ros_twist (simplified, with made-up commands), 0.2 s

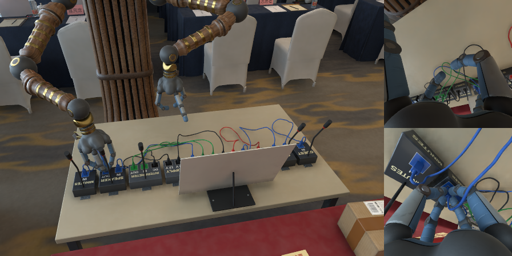R 805 -95 74, 18 19 -96, -8 98 18, 8, tips 0 -15 177, 15 0 178, -1 12 178, -10 -1 177. L 531 233 164, 0 0 -100, -35 94 0, 24, tips 0 22 162, 143 0 160, 0 -22 163, -146 0 157. Base. Camera 1773 102 965, -79 15 -60, 19 98 0

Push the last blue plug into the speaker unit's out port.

right_twist: {linear: {x: -0.001, y: 0.001, z: -0.031}, angular: {x: -0.01, y: 0.00, z: -0.02}}
right_gripper: {position: 0.000}
right_thumb: {thumb_x: 0.000, thumb_y: 0.000, thumb_z: 0.000}
right_index: {index_x: 0.000, index_y: 0.000, index_z: 0.000}
right_middle: {middle_x: 0.000, middle_y: 0.000, middle_z: 0.000}
right_ring: {ring_x: 0.000, ring_y: 0.000, ring_z: 0.000}
left_twist: {linear: {x: 0.000, y: 0.000, z: 0.000}, angular: {x: 0.00, y: 0.00, z: 0.00}}
left_gripper: {position: 0.024}
left_thumb: {thumb_x: 0.000, thumb_y: 0.000, thumb_z: 0.000}
left_index: {index_x: 0.000, index_y: 0.000, index_z: 0.000}
left_middle: {middle_x: 0.000, middle_y: 0.000, middle_z: 0.000}
left_ring: {ring_x: 0.000, ring_y: 0.000, ring_z: 0.000}
cmd_vel: {linear: {x: 0.000, y: 0.000}, angular: {z: 0.00}}
